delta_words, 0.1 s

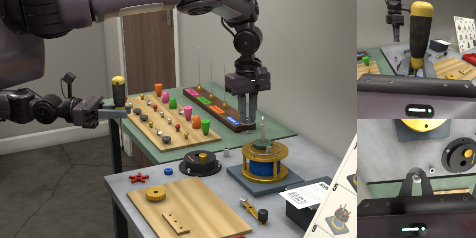R 162 575 1477, 0 100 -1, -93 -1 -37, 17. L -159 531 1429, 98 0 -20, -20 0 -98, 23. Base. Camera 693, -1 36 93, 100 4 0

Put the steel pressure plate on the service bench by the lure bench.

R left 4 down 40 away 22 tipaway 0 close 17 L right 0 tipaway 0 close 23 B500500500
